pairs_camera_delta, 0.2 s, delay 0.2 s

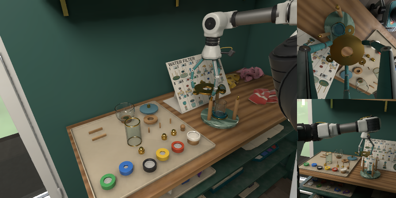R 285 -55 884, 6 88 47, -79 32 -52, 113, tips 0 -59 199, 54 33 200, -57 33 200. Base. Camera 575, -6 -88 -47

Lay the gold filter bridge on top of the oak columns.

position x=+82 y=+1 z=+13 rotation rx=+0.5 ry=+3.7 rz=+1.7 grip=-15 thumb thumb_x=+0 thumb_y=+25 thumb_z=-2 index index_x=-36 index_y=-19 index_z=-4 middle middle_x=+36 middle_y=-19 middle_z=-3 | base forward=+0 left=+0 turn_left=+0.0
